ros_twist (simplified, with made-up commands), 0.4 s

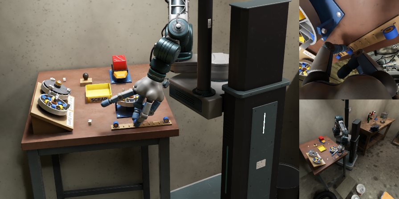R -98 473 28, 14 40 -91, -94 34 0, 25, tips 0 -22 158, -23 0 99, 0 22 158, -126 0 136. Base. Camera -1363 1110 714, 81 -44 -40, -49 -87 -3

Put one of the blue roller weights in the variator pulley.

twist: {linear: {x: 0.001, y: -0.001, z: -0.001}, angular: {x: 0.00, y: 0.00, z: 0.00}}
gripper: {position: 0.022}
thumb: {thumb_x: 0.000, thumb_y: 0.011, thumb_z: 0.000}
index: {index_x: 0.000, index_y: 0.000, index_z: 0.000}
middle: {middle_x: 0.000, middle_y: -0.007, middle_z: 0.000}
ring: {ring_x: 0.000, ring_y: 0.000, ring_z: 0.000}
cmd_vel: {linear: {x: 0.000, y: 0.000}, angular: {z: 0.000}}
